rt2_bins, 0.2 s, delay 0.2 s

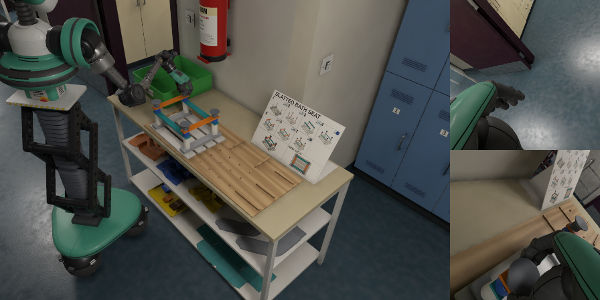R 376 -515 172, 1 -1 -100, -24 -97 0, 35, tips 18 20 124, 24 71 125, 7 70 124, -10 43 56, -22 42 51. L 328 378 331, 0 0 -100, -100 -1 0, 96, tips 15 12 123, 21 -106 124, 4 -106 125, -13 -107 122, -28 -104 102. Base. Camera -1293 -977 1220, 76 10 -65, 15 -99 2

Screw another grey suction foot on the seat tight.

0 128 128 128 128 128 128 129 128 127 128 128 128 128 128 129 128 128 128 131 129 128 130 128 128 128 128 128 128 0 128 128 128 128 128 128 128 128 128 128 128 128 128 128 128 128 128 128
